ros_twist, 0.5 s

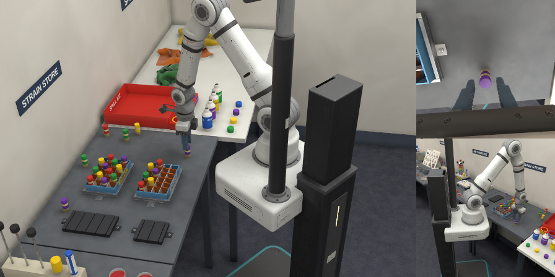R 434 97 66, 1 0 -100, 59 -81 0, 37. Base. Camera -846 1051 1190, 63 -52 -57, -66 -75 -4

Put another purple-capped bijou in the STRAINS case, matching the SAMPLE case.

twist: {linear: {x: 0.000, y: 0.002, z: -0.027}, angular: {x: 0.00, y: 0.00, z: 0.00}}
gripper: {position: 0.037}
cmd_vel: {linear: {x: 0.000, y: 0.000}, angular: {z: 0.000}}
